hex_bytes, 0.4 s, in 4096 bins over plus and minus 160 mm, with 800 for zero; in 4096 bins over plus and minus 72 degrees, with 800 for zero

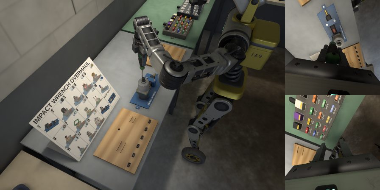R 380 721 1319, 0 100 0, 97 0 26, 46. L -2 658 735, 1 100 1, 45 1 -89, 32. Base. Camera 911, 0 79 62, 100 0 0

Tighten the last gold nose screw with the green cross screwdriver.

80080080080080080095A7BB7F684D80D7FC4AEFFF800800800
